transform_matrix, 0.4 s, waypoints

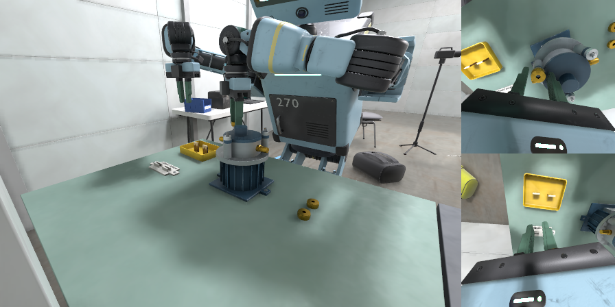R 429 -297 221, -1 0 -100, -30 95 0, 18. L 440 -51 176, 0 0 -100, 57 82 0, 38. Base. Camera 915 335 311, -71 -61 -36, -65 76 -1
right matrix: -0.954 -0.300 -0.006 0.429 -0.300 0.954 -0.001 -0.297 0.006 0.001 -1.000 0.221; gripper: 0.018
left matrix: -0.823 0.568 0.003 0.440 0.568 0.823 -0.005 -0.051 -0.005 -0.002 -1.000 0.176; gripper: 0.038
base: 0.000 0.000 0.000

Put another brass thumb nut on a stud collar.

right matrix: -0.952 -0.307 -0.007 0.429 -0.307 0.952 -0.007 -0.297 0.009 -0.004 -1.000 0.221
left matrix: -0.908 0.419 0.001 0.442 0.419 0.908 -0.003 -0.023 -0.002 -0.002 -1.000 0.206
base: 0.000 0.001 0.000
